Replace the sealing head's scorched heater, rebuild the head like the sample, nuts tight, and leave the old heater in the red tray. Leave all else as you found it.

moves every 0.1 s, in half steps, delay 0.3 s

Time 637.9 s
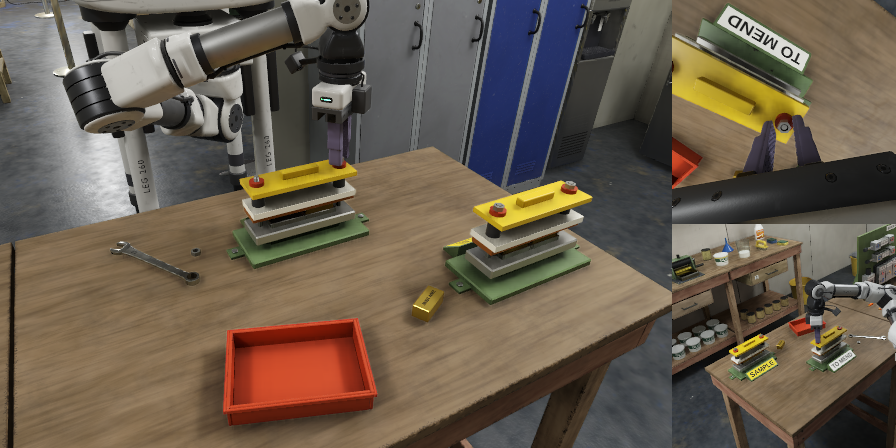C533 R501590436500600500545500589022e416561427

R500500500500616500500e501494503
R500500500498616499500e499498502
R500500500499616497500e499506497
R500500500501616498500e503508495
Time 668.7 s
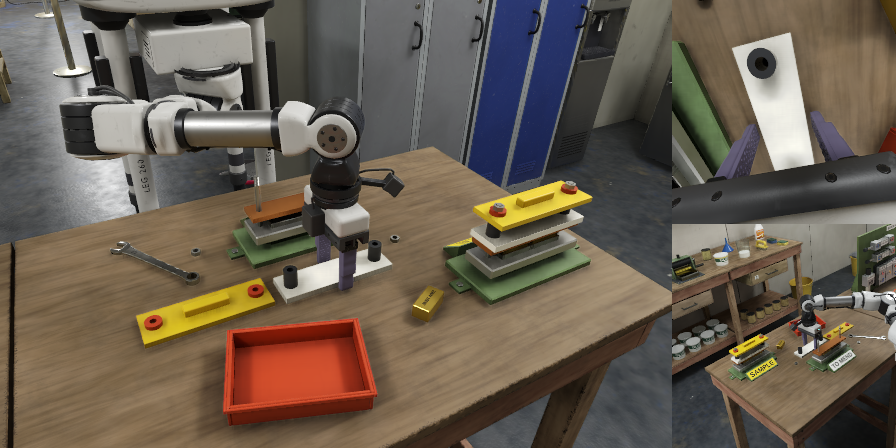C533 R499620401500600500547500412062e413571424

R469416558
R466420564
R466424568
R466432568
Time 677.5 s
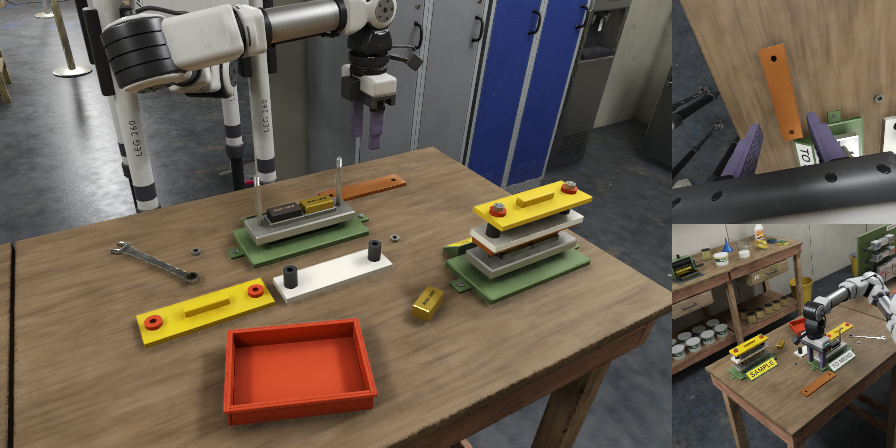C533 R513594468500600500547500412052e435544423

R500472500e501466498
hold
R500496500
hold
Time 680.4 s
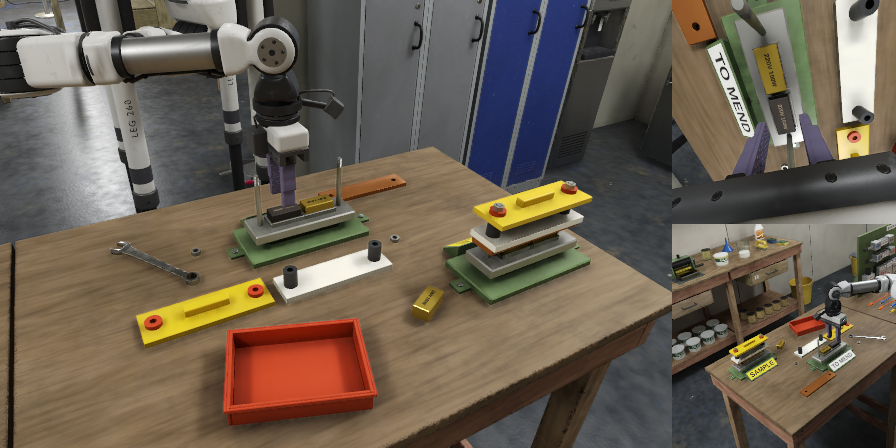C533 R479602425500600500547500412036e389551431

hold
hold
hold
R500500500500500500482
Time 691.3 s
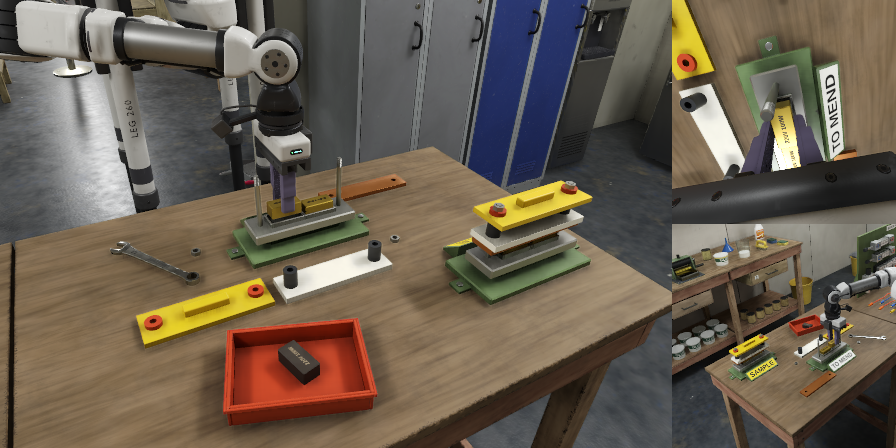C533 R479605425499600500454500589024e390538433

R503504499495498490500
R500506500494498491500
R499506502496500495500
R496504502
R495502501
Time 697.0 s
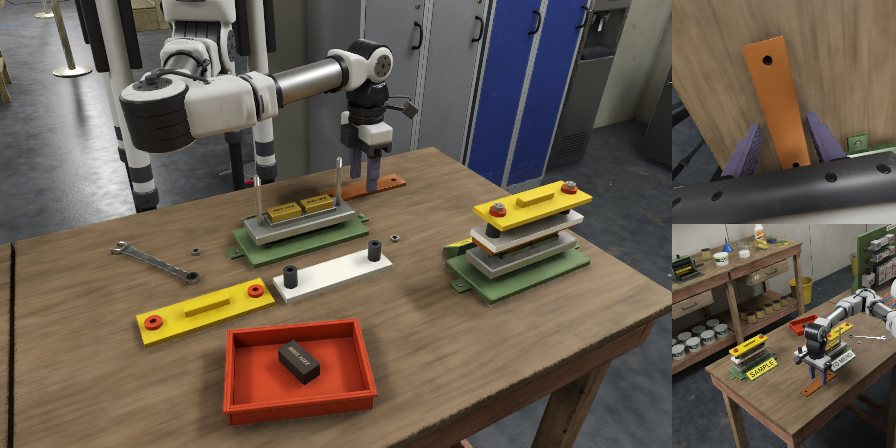C533 R513618468500600500546500411052e439564418

hold
hold
R500500500500498500480
hold
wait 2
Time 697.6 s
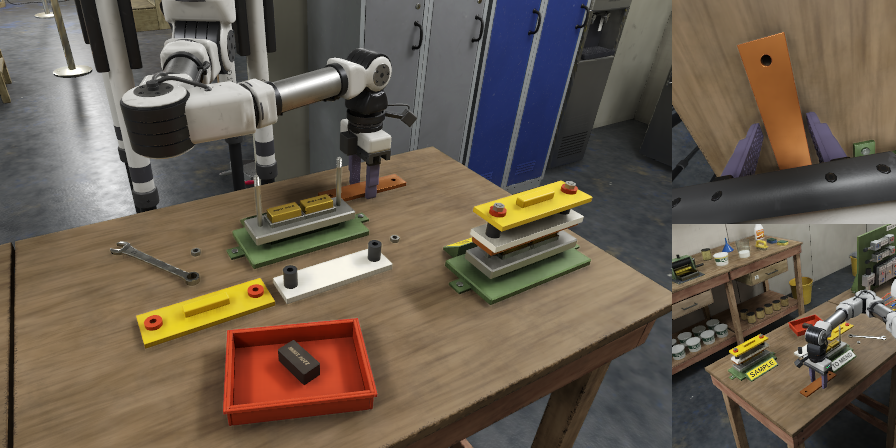C533 R513621468500600500546500411052e438566418

hold
hold
R500494500
R500488500
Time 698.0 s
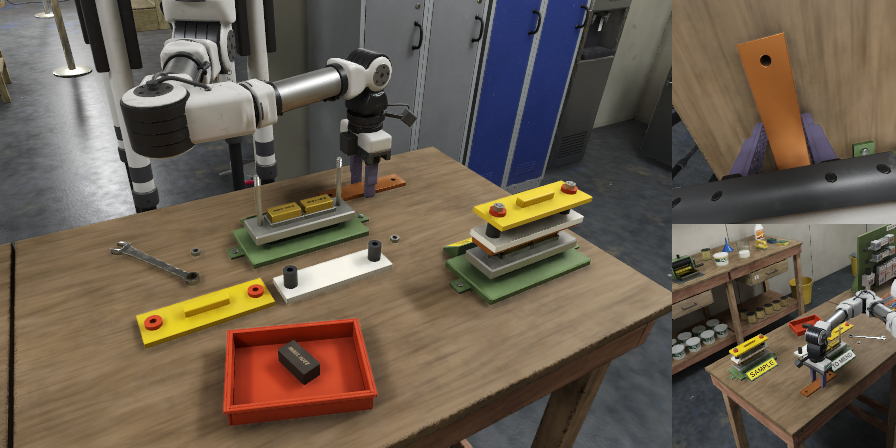C533 R513621468500600500547500412041e438566418

R501468498
R498444496
R493418489
R483404478e472460499
R474402466e457442504
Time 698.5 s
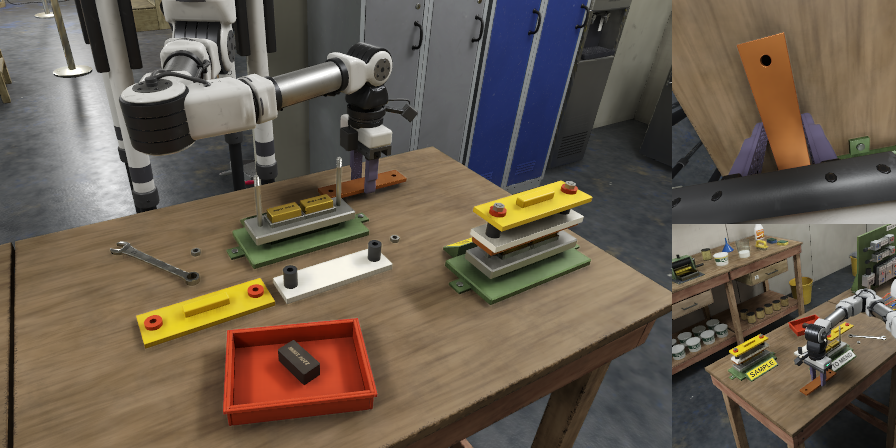C533 R513617468500600500547500412041e438564418

R467410454e435430507
R460418443e429436513
R454430434e418440520
R449440427e414456522
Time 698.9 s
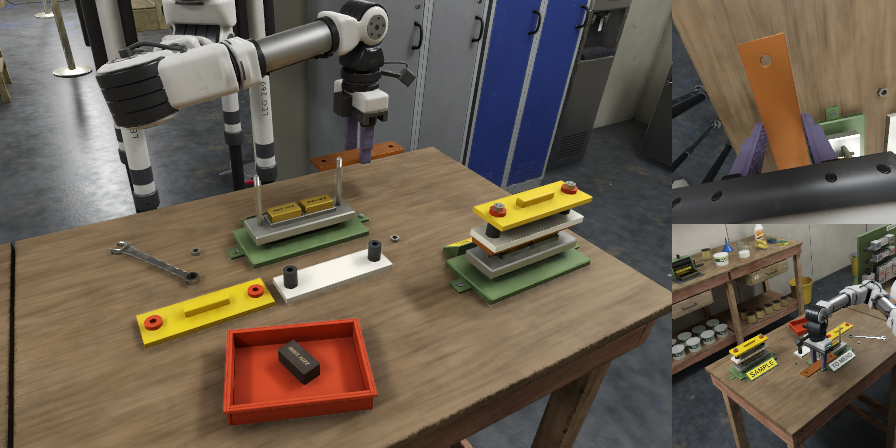C533 R509599463500600500547500412041e433555418

R445450422e412458528
R443462421e415466532
R442474418e424484529
R448490424e438506521
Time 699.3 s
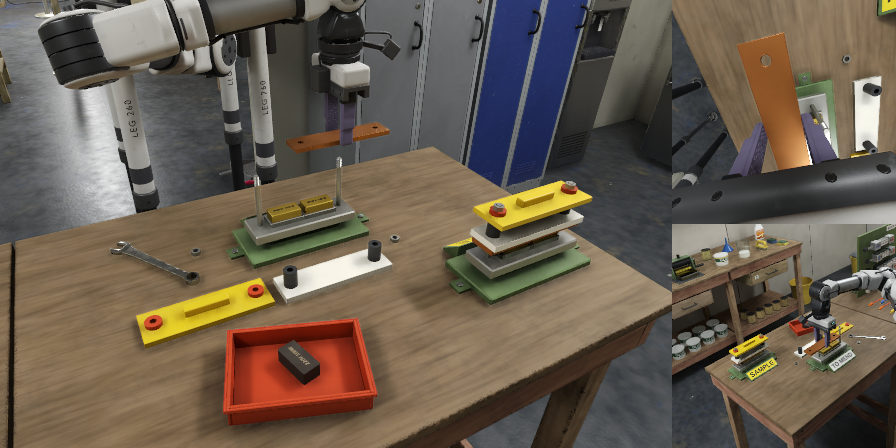C533 R499585448500600500547500412041e416543421

R457508436e449494523
R471522459e466484521
R485524482e481492512
R496520495e495504501
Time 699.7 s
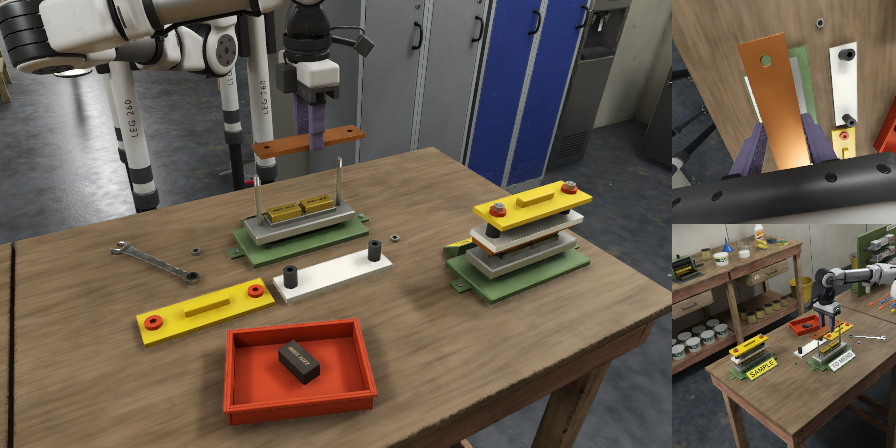C533 R488582432500600500547500412041e401540427

Re498504499
hold
hold
hold
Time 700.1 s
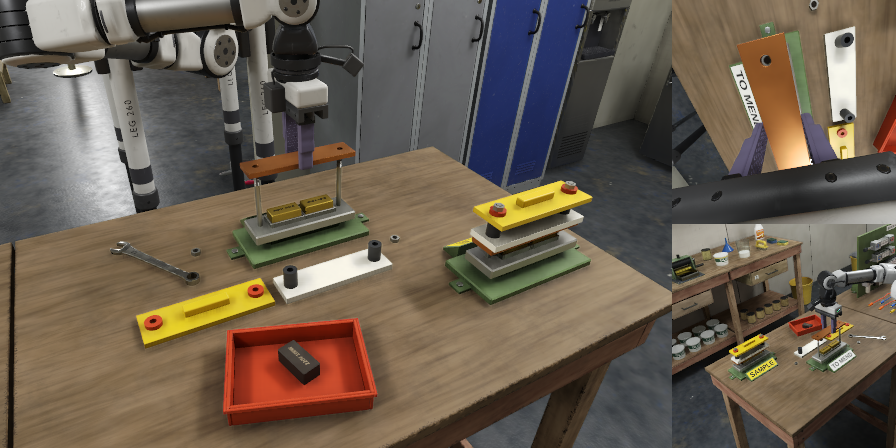C533 R485587428500600500547500412041e395539430

R500500500
R500504500
R499508502
R499508502
R498508499
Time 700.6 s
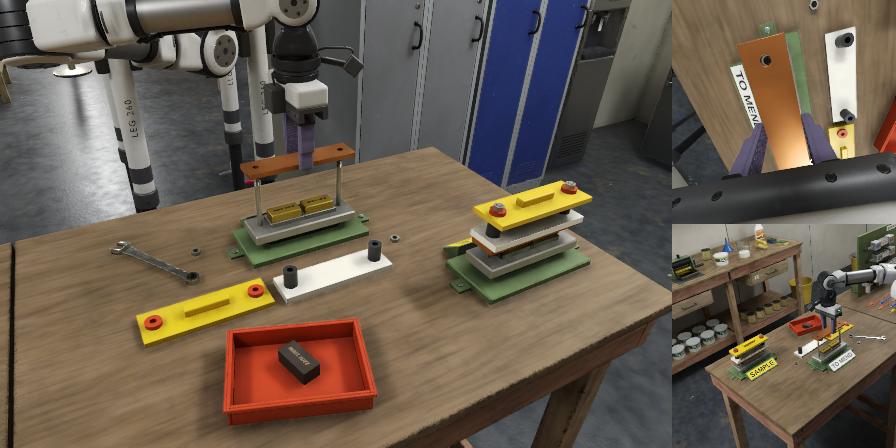C533 R485587428500600500547500412041e395539430

R500508500
R500508500
R500508500
R500508500
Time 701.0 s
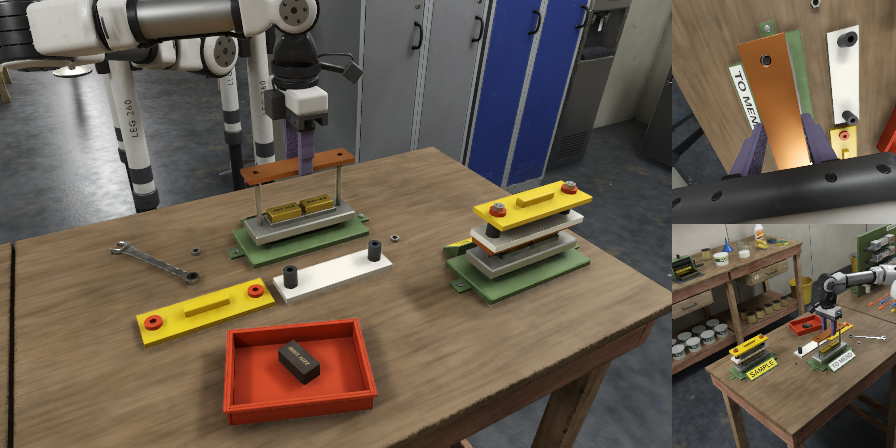C533 R485589428500600500547500412041e395540429

R500508500
R500506500
hold
hold
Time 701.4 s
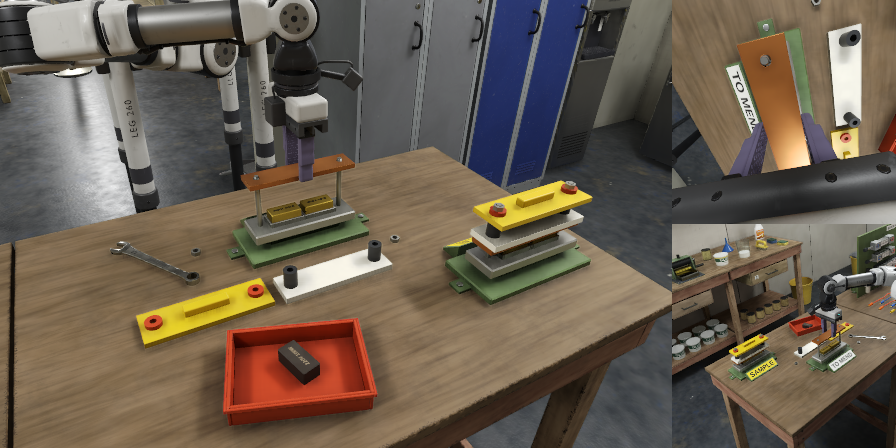C533 R485592428500600500547500412041e395541429

hold
R499512502
R499528502
R499544502
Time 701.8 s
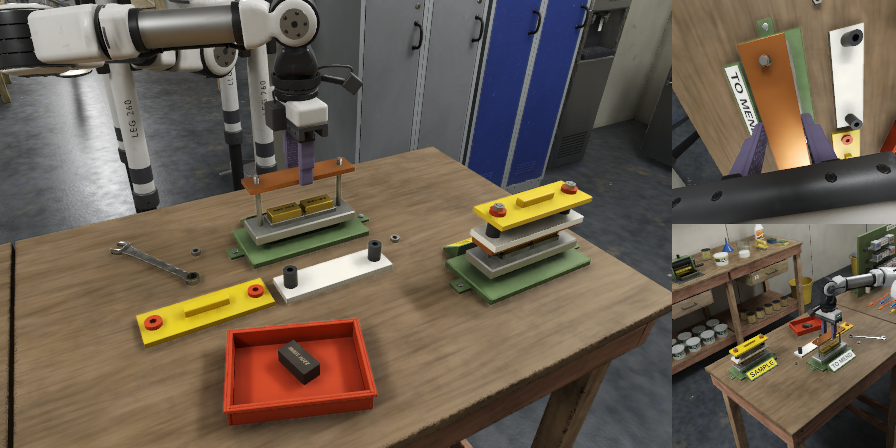C533 R485593428500600500547500412041e395542429

R500548500
R500542500
R500528500
R500512500
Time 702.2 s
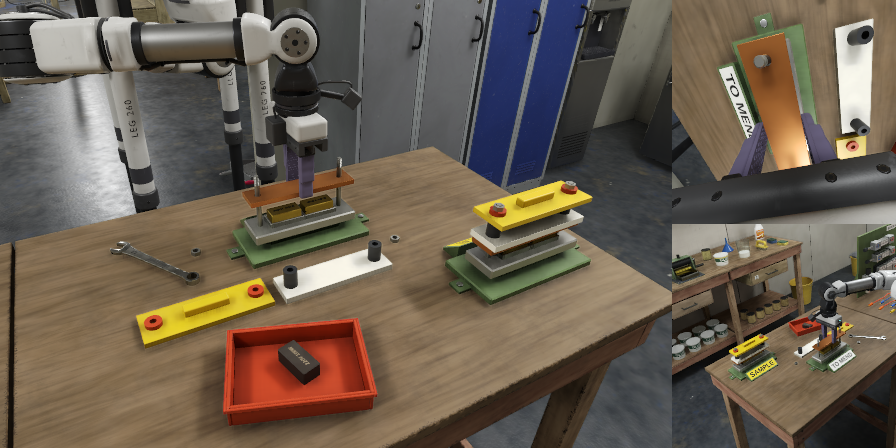C533 R485600428500600500547500412041e395545428

hold
hold
R499502502500500500522
hold
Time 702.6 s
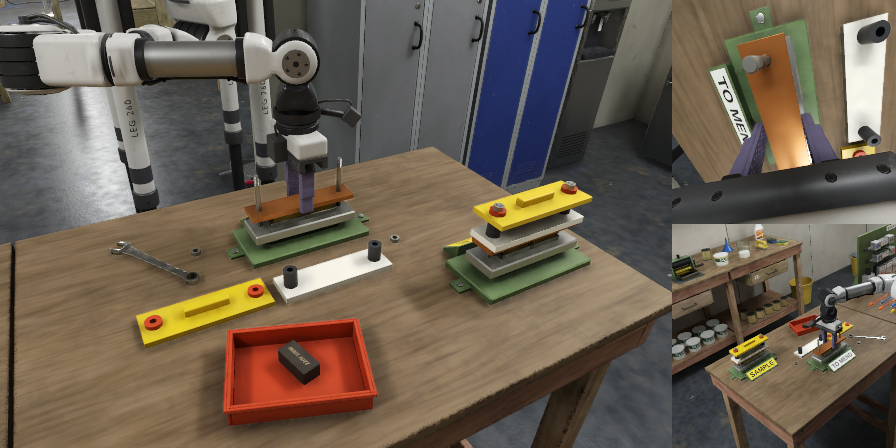C533 R485606428500600500547500412041e395548428

hold
R500502500
hold
hold
R500498500
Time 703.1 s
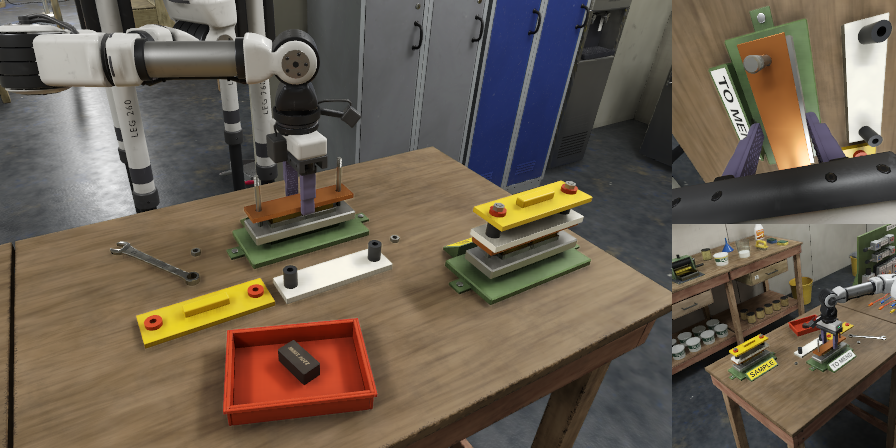C533 R485606428500600500547500412058e394548428

R500488500
R501476498
R507466488
R516462474
R526474450
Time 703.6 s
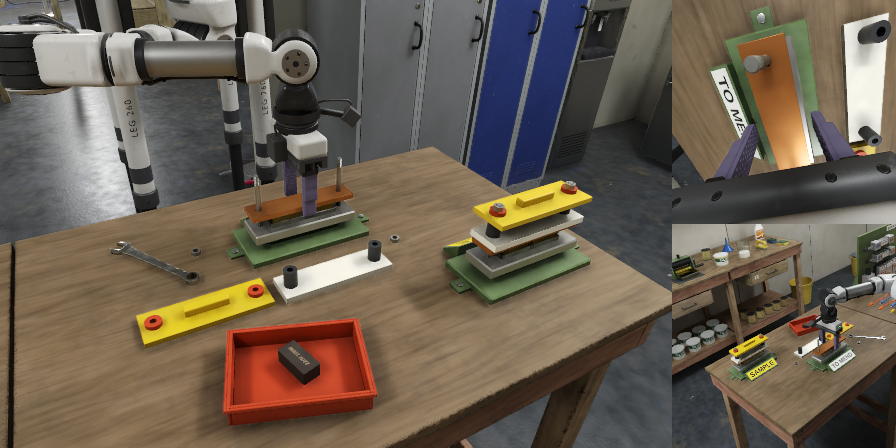C533 R485605428500600500547500412063e395548428

R537494429
R543516418
R543532421
R538544430
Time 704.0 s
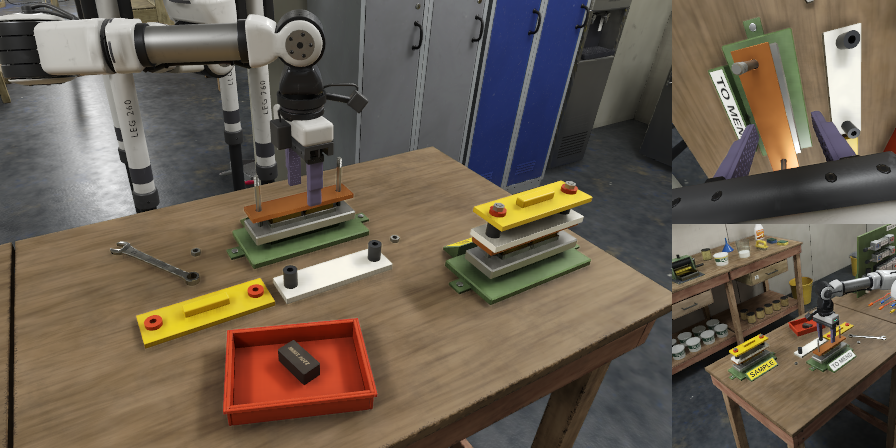C533 R488598423500600500547500412063e398545427

R531552442
R517550464
R508538484
R503520495
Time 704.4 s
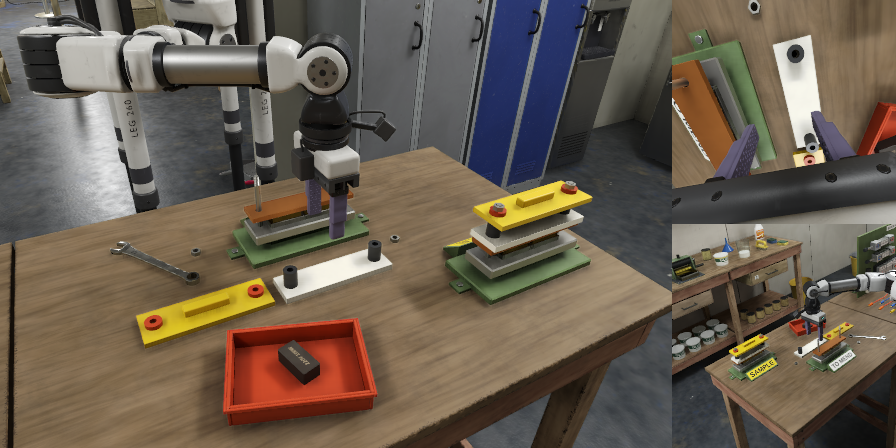C533 R497604407500600500547500412063e408548423

hold
hold
hold
R500518500
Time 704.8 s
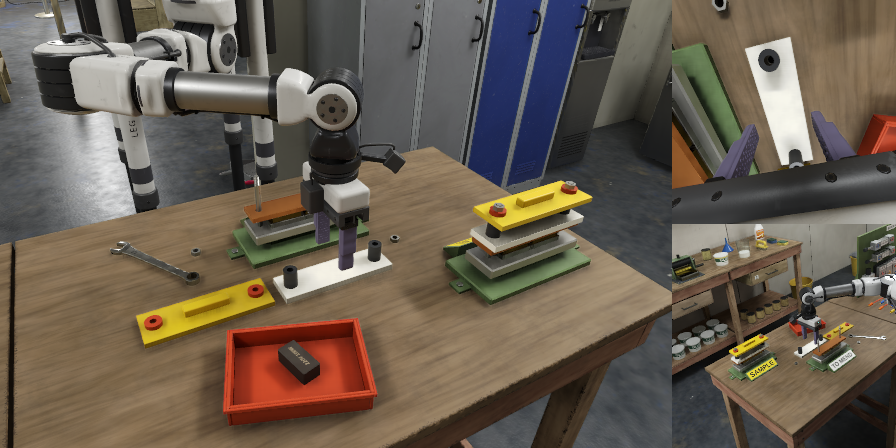C533 R499612402500600500547500412063e411552421

R501538498
R501546498
R500542500
R500526500
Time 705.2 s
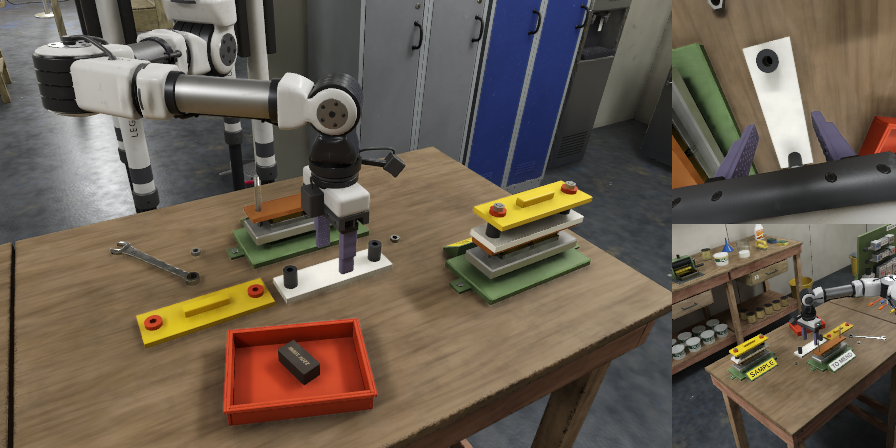C533 R499614402500600500547500412063e411553421

hold
hold
hold
R500498500500500500482
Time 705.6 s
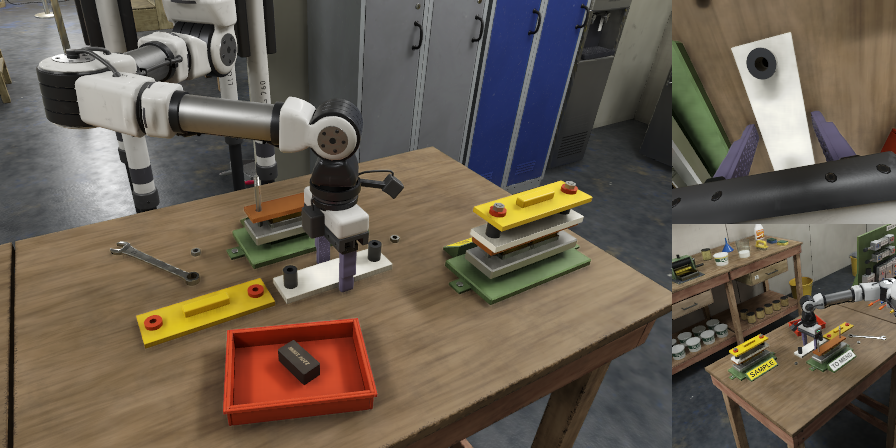C533 R499621402500600500547500412063e411557421

hold
R500500500
hold
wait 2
R500496500
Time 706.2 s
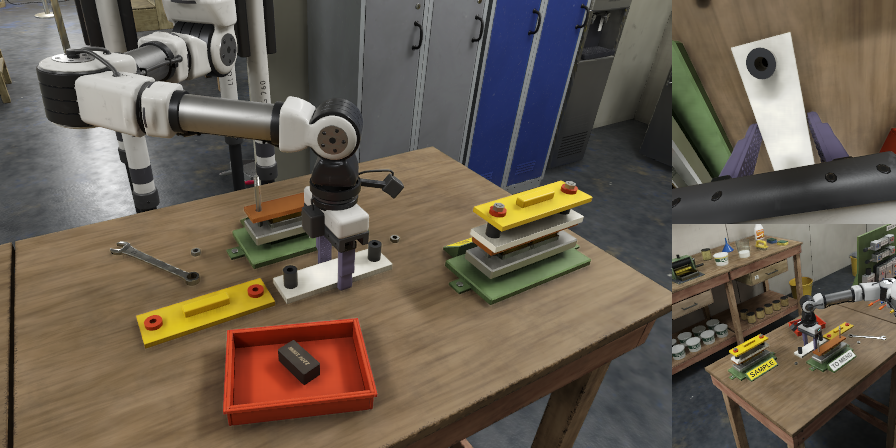C533 R499621402500600500547500412052e411557421

R500488500
R499474502
R499458502
R497442505
R496432510
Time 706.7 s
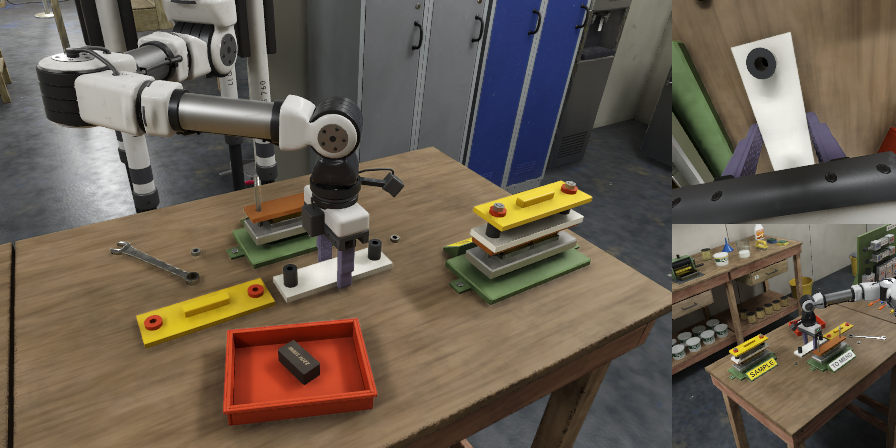C533 R499620402500600500547500412052e411556421

R492430516
R489430522
R486432527
R483436532
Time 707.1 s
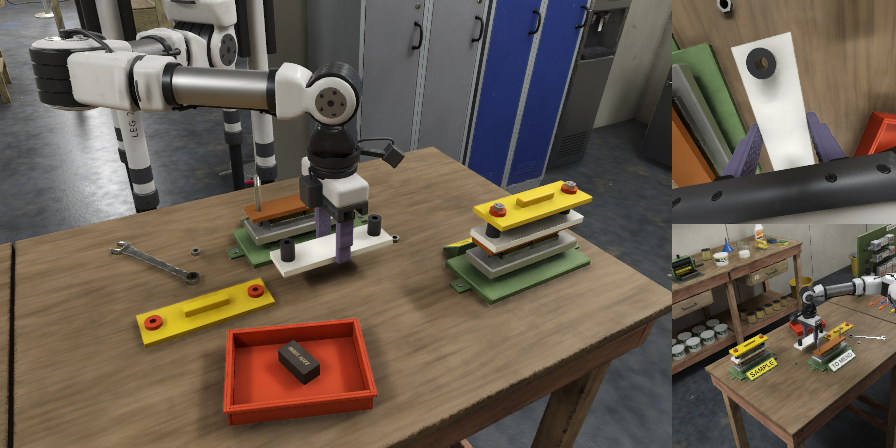C533 R499608403500600500547500412052e410551422

R482440538e481476512
R477446542
R475452548
R472458553
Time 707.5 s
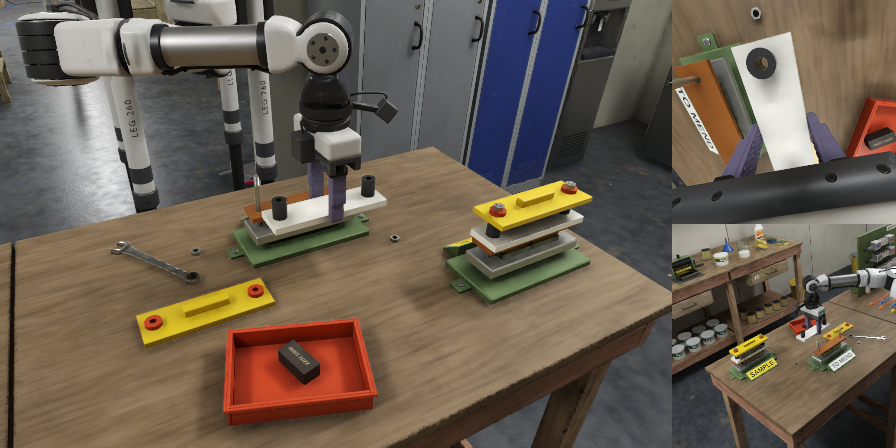C533 R496595409500600500547499412052e407543424

R471466555
R472476553
R476490546
R481504535
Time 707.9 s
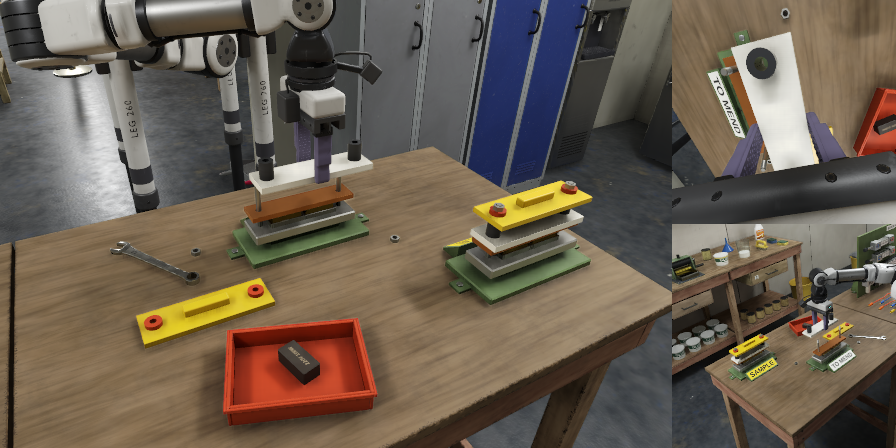C533 R490585419500600499547499412052e402539427

R489514522
R495518509
R499514502
R500506500
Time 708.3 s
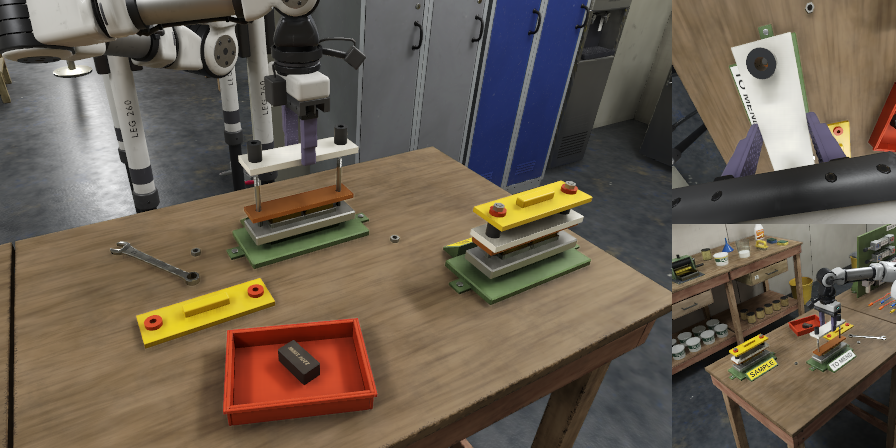C533 R485584428500600500547500412052e396537430

hold
hold
hold
R500502500
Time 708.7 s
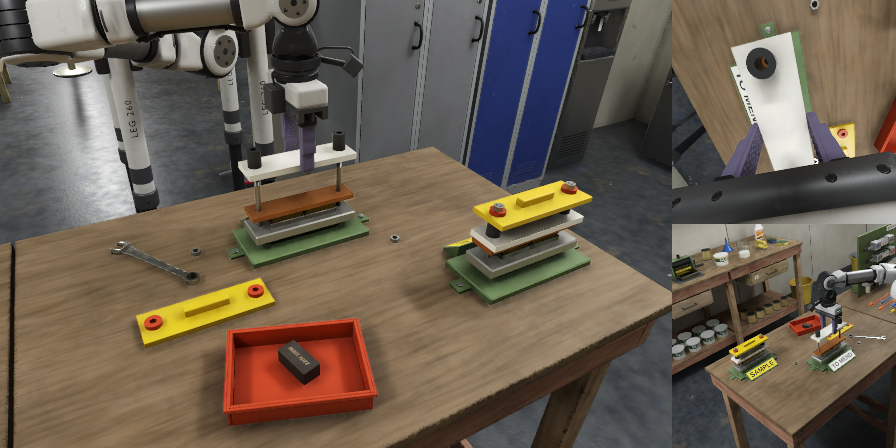C533 R485587428500600500547500412052e395539430

R500506500
R500510500
R500510500
R500510500
R500508500
R500508500
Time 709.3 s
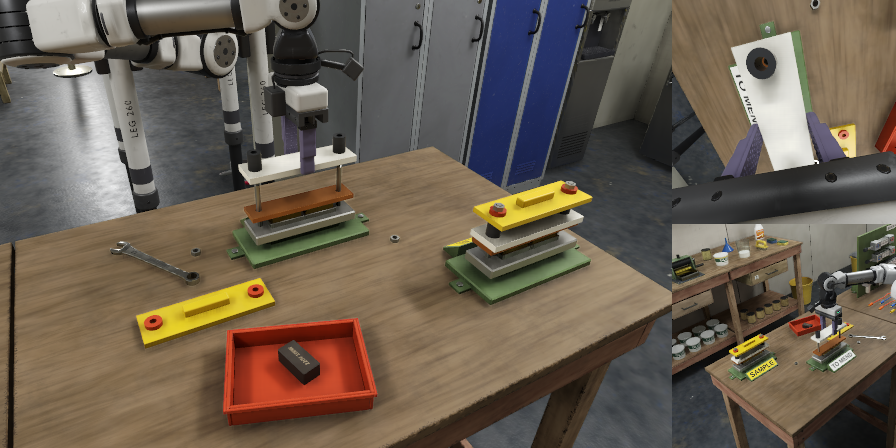C533 R485588428500600500547500412052e395539430

R500508500
R500510500
R500510500
hold
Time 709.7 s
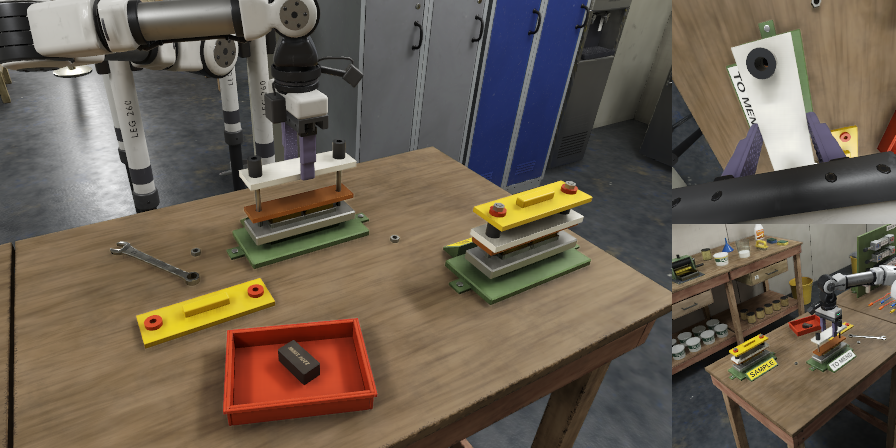C533 R485591428500600500547500412052e395540429

hold
hold
R499510502
R499526502
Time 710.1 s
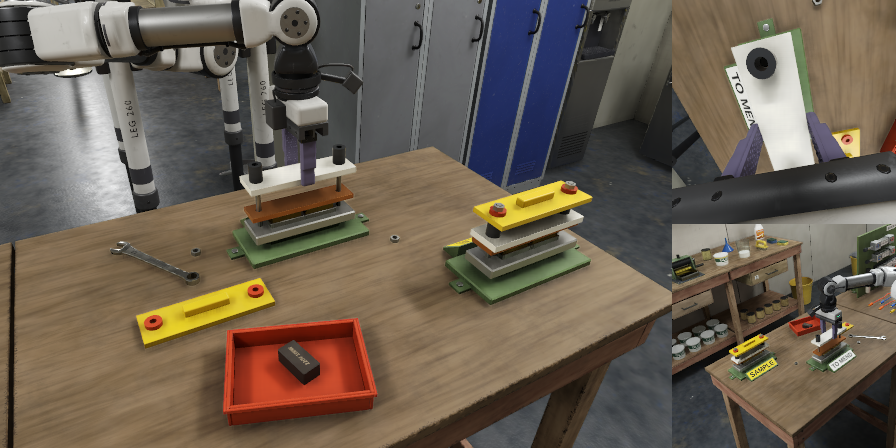C533 R485593428500600500547500412052e395541429

R500538500
R500542500
R502536501
R500524500
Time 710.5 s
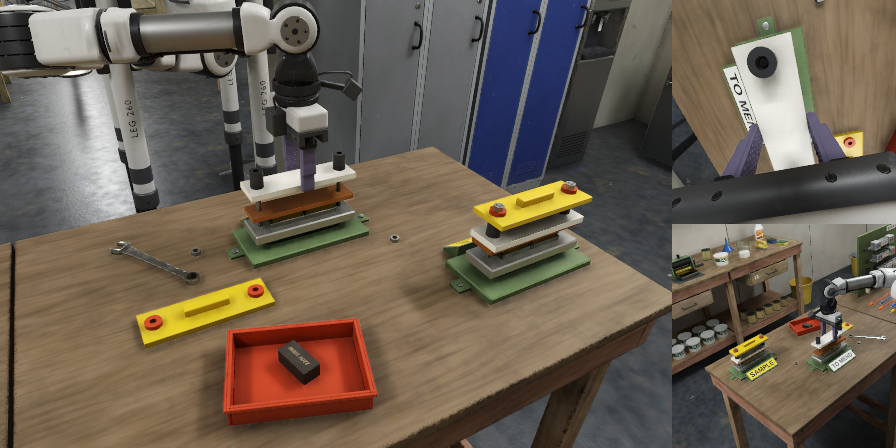C533 R485596428500600500547500412052e395543429

R500510500
hold
hold
R500502500500500500510
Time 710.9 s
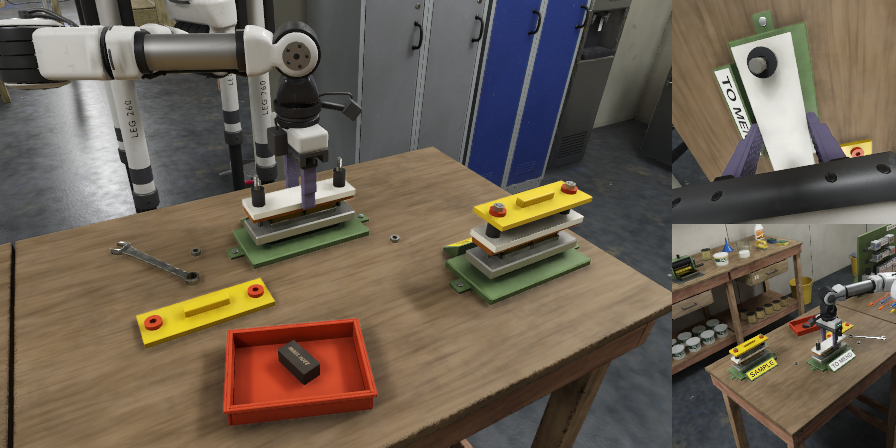C533 R485603428500600500547500412052e395546428

hold
hold
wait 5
R500492500
R500480500
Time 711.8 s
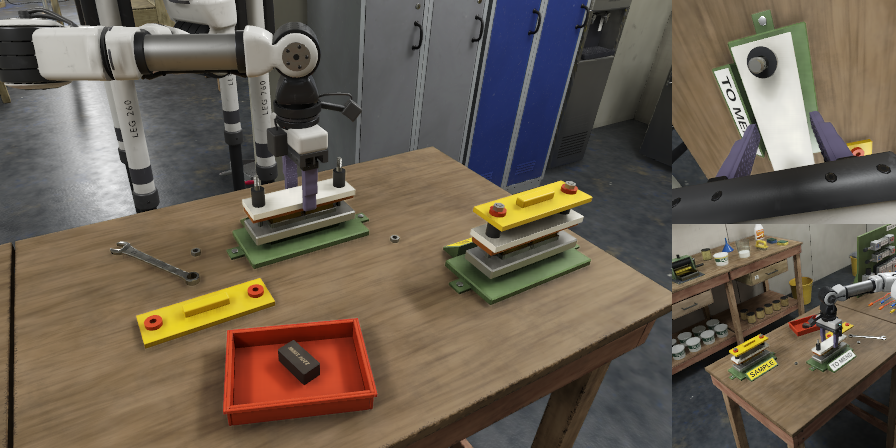C533 R485604428500600500547500412062e395546428

R496460495
R491436488
R479426469
R467434447
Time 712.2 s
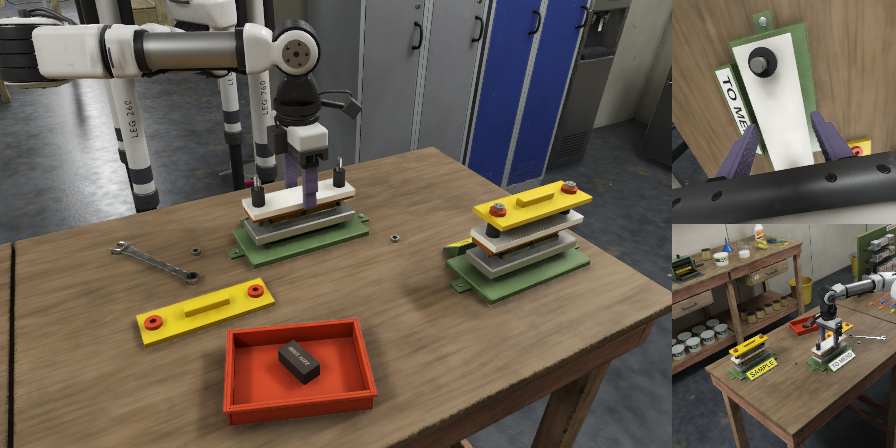C533 R485602428500600500547500412062e395545428

R455454428
R450474418
R447494414
R444510415
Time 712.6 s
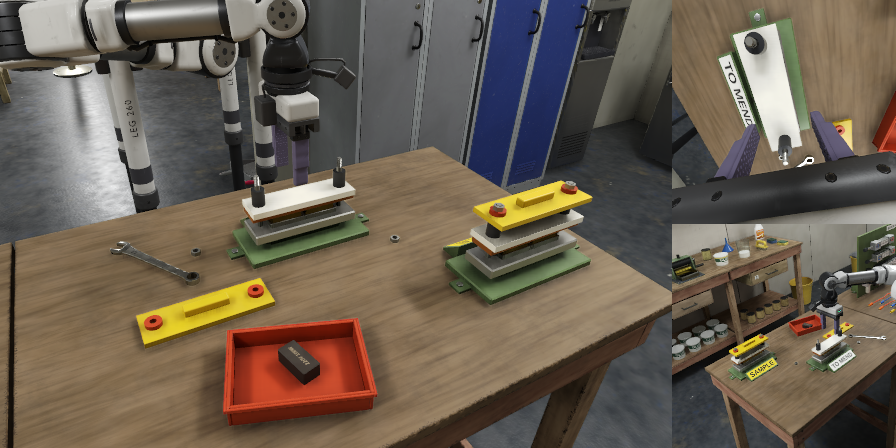C533 R481588422500600500547500412062e392540431

R446524416
R450536418
R454548422
R457560429
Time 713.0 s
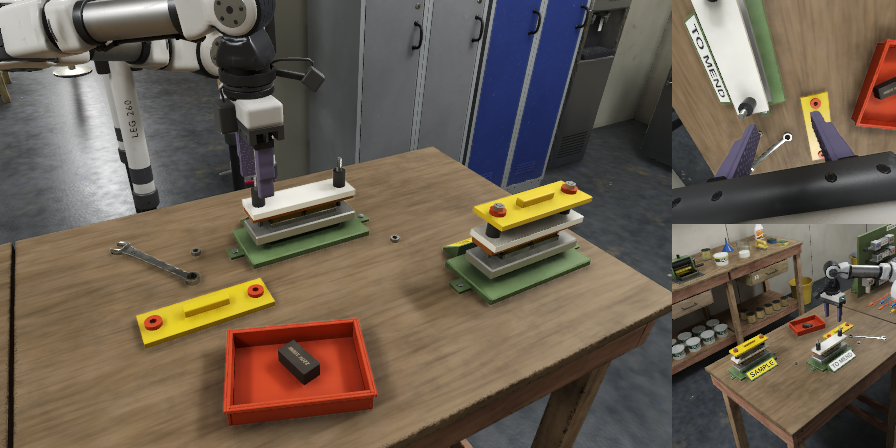C533 R471586404501600500547500412062e386542434

R464570440
R472578455
R483574471
R492556486
